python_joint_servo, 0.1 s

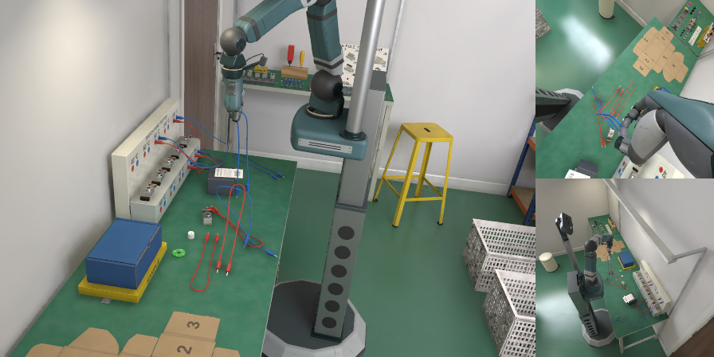R joints -54 11 107 64 -36, 297 310 1272, -2 -62 -78, 0 78 -62, 0, tips 17 39 107, 19 52 109, 7 45 63. Torso joints 830. Base. Camera -49 1718 1824, 15 -87 -47, -97 -21 8
arm.servo_j([-0.937, 0.197, 1.863, 1.113, -0.623])
arm.gripper.move(0.000)
arm.move_thumb(0.017, 0.039, 0.107)
arm.move_index(0.019, 0.052, 0.109)
arm.move_middle(0.007, 0.045, 0.063)
torso.move(0.830)
base.move(0.000, 0.000, 0.000)

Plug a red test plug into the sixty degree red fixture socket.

arm.servo_j([-0.936, 0.196, 1.865, 1.112, -0.624])
arm.move_thumb(0.019, 0.051, 0.100)
arm.move_index(0.022, 0.041, 0.101)
arm.move_middle(0.007, 0.044, 0.063)
